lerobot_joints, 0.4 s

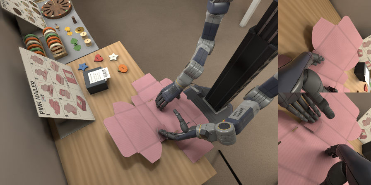R joints -61 9 28 100 -24 -78 31, 429 -22 18, -3 -3 -100, 100 0 -3, 96, tips 15 -12 123, 21 105 124, 4 106 125, -13 107 122, -28 104 102. L joints -7 8 16 93 47 -68 54, 517 80 94, 17 -96 -21, -75 -26 60, 96, tips 15 12 123, 21 -106 124, 4 -106 125, -12 -106 122, -28 -104 102. Torso joints 597. Base. Camera 728 247 832, -21 -44 -87, -87 50 -5
{"right_j1.pos": -60.9, "right_j2.pos": 9.2, "right_j3.pos": 27.5, "right_j4.pos": 99.7, "right_j5.pos": -23.9, "right_j6.pos": -78.5, "right_j7.pos": 30.9, "right_grip.pos": 100, "right_thumb_x.pos": 14.8, "right_thumb_y.pos": -11.8, "right_thumb_z.pos": 122.9, "right_index_x.pos": 21.4, "right_index_y.pos": 105.4, "right_index_z.pos": 124.0, "right_middle_x.pos": 3.9, "right_middle_y.pos": 106.4, "right_middle_z.pos": 124.8, "right_ring_x.pos": -12.5, "right_ring_y.pos": 106.7, "right_ring_z.pos": 121.6, "right_little_x.pos": -28.2, "right_little_y.pos": 104.4, "right_little_z.pos": 102.2, "left_j1.pos": -7.0, "left_j2.pos": 7.9, "left_j3.pos": 16.1, "left_j4.pos": 93.4, "left_j5.pos": 46.5, "left_j6.pos": -68.3, "left_j7.pos": 54.2, "left_grip.pos": 100, "left_thumb_x.pos": 15.1, "left_thumb_y.pos": 12.5, "left_thumb_z.pos": 122.6, "left_index_x.pos": 21.3, "left_index_y.pos": -106.1, "left_index_z.pos": 124.0, "left_middle_x.pos": 4.4, "left_middle_y.pos": -105.8, "left_middle_z.pos": 125.2, "left_ring_x.pos": -12.3, "left_ring_y.pos": -106.1, "left_ring_z.pos": 121.8, "left_little_x.pos": -28.3, "left_little_y.pos": -104.4, "left_little_z.pos": 102.2, "t1.pos": 597.4, "forward.pos": 0.0, "left.pos": 0.0, "turn_left.pos": 0.0}

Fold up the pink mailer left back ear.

{"right_j1.pos": -59.8, "right_j2.pos": 10.4, "right_j3.pos": 28.5, "right_j4.pos": 96.7, "right_j5.pos": -21.3, "right_j6.pos": -80.4, "right_j7.pos": 28.7, "right_grip.pos": 91, "right_thumb_x.pos": 14.9, "right_thumb_y.pos": -11.9, "right_thumb_z.pos": 122.8, "right_index_x.pos": 21.4, "right_index_y.pos": 106.1, "right_index_z.pos": 124.1, "right_middle_x.pos": 5.6, "right_middle_y.pos": 92.7, "right_middle_z.pos": 129.1, "right_ring_x.pos": -12.6, "right_ring_y.pos": 106.7, "right_ring_z.pos": 121.6, "right_little_x.pos": -28.2, "right_little_y.pos": 104.3, "right_little_z.pos": 102.2, "left_j1.pos": -2.0, "left_j2.pos": 9.1, "left_j3.pos": 19.3, "left_j4.pos": 96.4, "left_j5.pos": 48.3, "left_j6.pos": -77.2, "left_j7.pos": 51.8, "left_grip.pos": 100, "left_thumb_x.pos": 15.2, "left_thumb_y.pos": 12.5, "left_thumb_z.pos": 122.6, "left_index_x.pos": 21.3, "left_index_y.pos": -106.2, "left_index_z.pos": 123.8, "left_middle_x.pos": 4.6, "left_middle_y.pos": -105.4, "left_middle_z.pos": 124.5, "left_ring_x.pos": -12.5, "left_ring_y.pos": -107.3, "left_ring_z.pos": 121.4, "left_little_x.pos": -27.5, "left_little_y.pos": -104.1, "left_little_z.pos": 102.3, "t1.pos": 596.3, "forward.pos": -0.2, "left.pos": -0.1, "turn_left.pos": 0.0}
